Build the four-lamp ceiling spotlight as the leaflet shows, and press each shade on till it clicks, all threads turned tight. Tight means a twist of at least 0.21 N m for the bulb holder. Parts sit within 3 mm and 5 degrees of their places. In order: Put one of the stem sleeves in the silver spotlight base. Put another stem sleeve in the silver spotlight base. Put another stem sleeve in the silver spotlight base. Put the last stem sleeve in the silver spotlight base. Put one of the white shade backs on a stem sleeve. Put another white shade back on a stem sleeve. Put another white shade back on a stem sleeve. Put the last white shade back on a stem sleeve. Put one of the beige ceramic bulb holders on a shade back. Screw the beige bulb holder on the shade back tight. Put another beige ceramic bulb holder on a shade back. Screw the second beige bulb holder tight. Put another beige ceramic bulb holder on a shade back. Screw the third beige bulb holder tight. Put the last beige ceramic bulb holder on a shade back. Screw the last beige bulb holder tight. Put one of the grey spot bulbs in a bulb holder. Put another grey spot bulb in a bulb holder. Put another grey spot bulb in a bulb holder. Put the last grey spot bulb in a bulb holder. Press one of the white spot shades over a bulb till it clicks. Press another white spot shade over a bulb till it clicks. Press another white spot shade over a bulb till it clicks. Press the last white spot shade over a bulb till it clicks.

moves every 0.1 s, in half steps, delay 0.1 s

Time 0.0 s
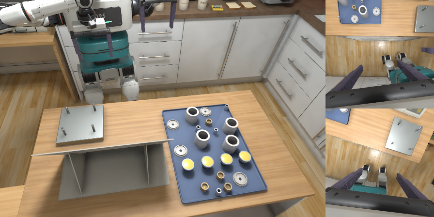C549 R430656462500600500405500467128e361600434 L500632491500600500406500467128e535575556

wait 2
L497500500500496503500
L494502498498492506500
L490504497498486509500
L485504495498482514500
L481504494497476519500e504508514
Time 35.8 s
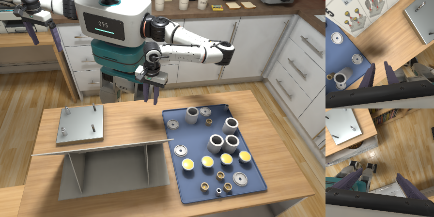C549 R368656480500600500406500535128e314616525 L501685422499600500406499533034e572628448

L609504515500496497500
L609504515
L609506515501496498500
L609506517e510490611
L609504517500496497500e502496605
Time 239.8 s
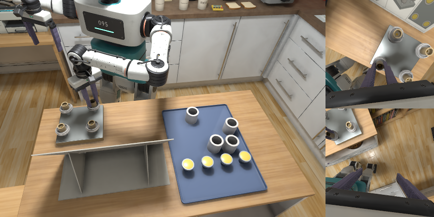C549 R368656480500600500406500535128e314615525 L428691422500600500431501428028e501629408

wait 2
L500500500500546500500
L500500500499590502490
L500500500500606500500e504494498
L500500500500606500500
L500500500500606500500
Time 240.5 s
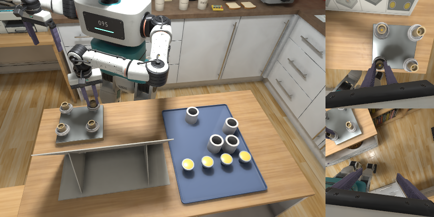C549 R368656480500600500406500535128e314616525 L428691422500600500402500482028e501629408

L500500500500606500500
L500500500500608500500
L500500500500608500500e503494500
L500500500500606500500
L500500500500606500500
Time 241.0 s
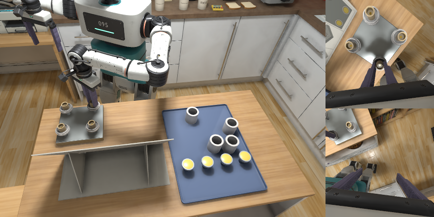C549 R368656480500600500406500535128e314615525 L428691422500600500432500574028e501629408

L500500500500606500500
L500500500500608500500
L500500500500608500500
L500500500500606500500
L500500500500606500500e500494500
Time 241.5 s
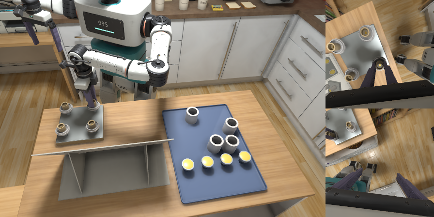C549 R368656480500600500406500535128e314616525 L428691422500600500526500597028e501630408

L500500500500608500500
L500500500500608500500
L500500500500606500500
L500500500500606500500
L500500500500606500500
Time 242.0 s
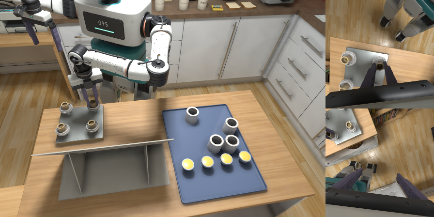C549 R368656480500600500406500535128e314615525 L428691422500600500595500530028e501630408

L500500500500606500500e497496500
L500500500500608500500
L500500500500608500500
L500500500500606500500
L500500500500606500500e497496500
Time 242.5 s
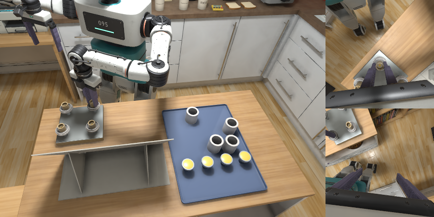C549 R368656480500600500406500535128e314616525 L428691422500600500576500435028e501630408

L500500500500600500510
L500500500500562500507
L500500500500522500500
hold
L500500500500492500500
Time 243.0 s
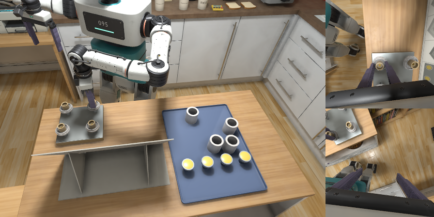C549 R368656480500600500406500535128e314616525 L428691422500600500528500404035e501630408

L500500500500456500500
L500500500500416500500
L500500500500398500500e500498500
L500500500500396500500
L500500500500396500500
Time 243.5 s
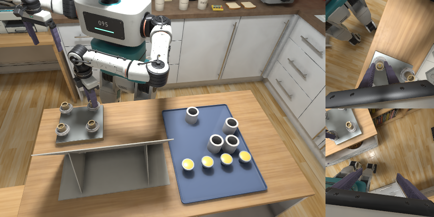C549 R368656480500600500406500535128e314615525 L427691422500600500579500438035e501630408

L500500500500394500500e497496500
L500500500500394500500
L500500500500394500500
L500500500501394498500
L500500500501396498500e494496500
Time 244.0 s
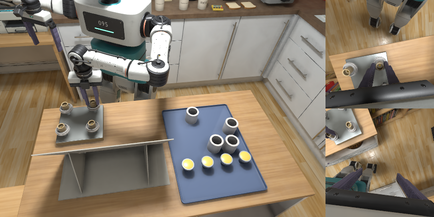C549 R368656480500600500406500535128e314616525 L428691422500600500595500532035e501630408

L500500500500396500500
L500500500500394500500
L500500500500394500500
L500500500500396500500e497498500
L500500500500396500500
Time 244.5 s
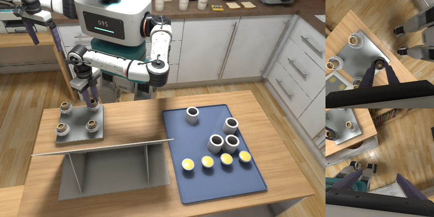C549 R368656480500600500406500535128e314615525 L427691422500600500525500597035e501630408

L501500498501394498500
L500500500501394498500
L500500500500396500500e497494500
L500500500500396500500
L502500501500394500500
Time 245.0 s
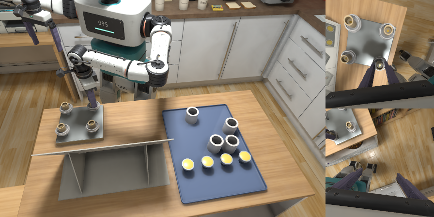C549 R368656480500600500406500535128e314616525 L427691422500600500433500574035e501629408

L502500501500394500500
L500500500500396500500
L500500500500396500500e497496500
L500500500500394500500
L500500500500394500500
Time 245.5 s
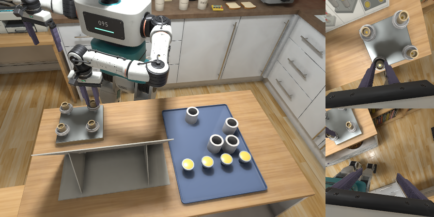C549 R368656480500600500406500535128e314616525 L428691422500600500401500484035e501630408

L500500500500402500500
L500500500500440500500
L500500500500478500500
hold
L500500500500500500485
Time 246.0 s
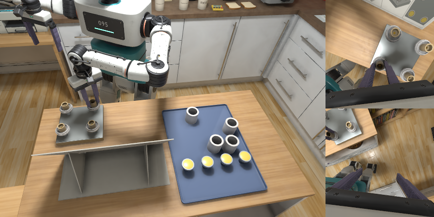C549 R368656480500600500406500535128e314616525 L428691422500600500426500433035e501630408

hold
hold
hold
L499500502500508500500
L499500502500544500500e497494500
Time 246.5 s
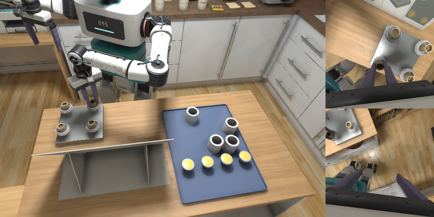C549 R368656480500600500406500535128e314616525 L428691422500600500425500433028e501630408

L499500502500584500490
L500502500502602501500
L500502500502604501500
L500502500500604500500e497496500
L500502500500604500500
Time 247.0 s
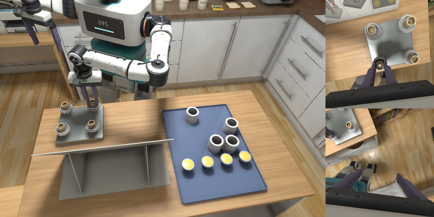C549 R368656480500600500406500535128e314615525 L428691422500600500400500508028e501630408

L500502500500604500500
L500502500500604500500
L500502500500604500500
L500504500500604500500e500498500
L500504500500606500500
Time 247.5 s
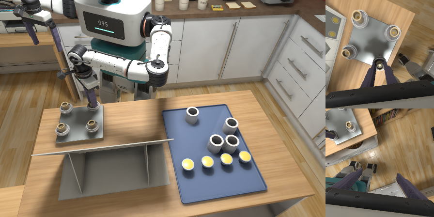C549 R368656480500600500406500535128e314615525 L428691422500600500451500587028e501630408

L500504500500606500500
L500504500500604500500
L500504500500604500500
L500504500500604500500e500498500
L500506500500604500500
